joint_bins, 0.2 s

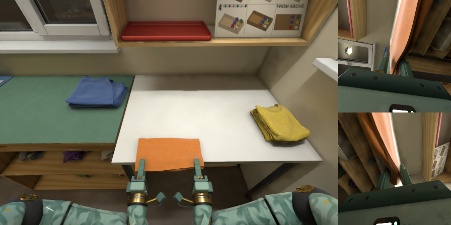R joints 43 25 -112 92 -16 -116 69, 421 -112 775, 100 0 -7, 7 1 100, 28. L joints 39 25 -106 92 -22 -111 64, 420 108 773, 100 1 -7, -7 0 -100, 28. Torso joints 324. Base. Head 0 46. Camera 152 0 1361, 70 0 -72, 0 -100 0

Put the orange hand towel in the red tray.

129 128 127 126 126 129 129 59 128 127 128 126 127 128 129 57 128 128 128 128 128 128
